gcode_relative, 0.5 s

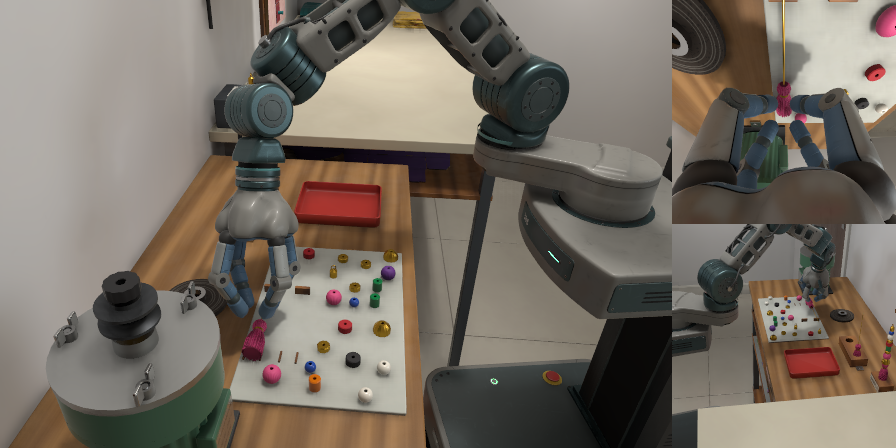R 626 144 70, 6 37 -93, -58 77 27, 29, tips 0 -24 158, 24 0 158, 0 24 157, -24 0 157. Base. Camera 571 719 555, -8 -84 -53, -100 9 1

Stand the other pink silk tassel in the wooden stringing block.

G91 G1 X-1.2 Y-7.1 Z-34.7 A0.0 B0.0 C0.0 S29.1
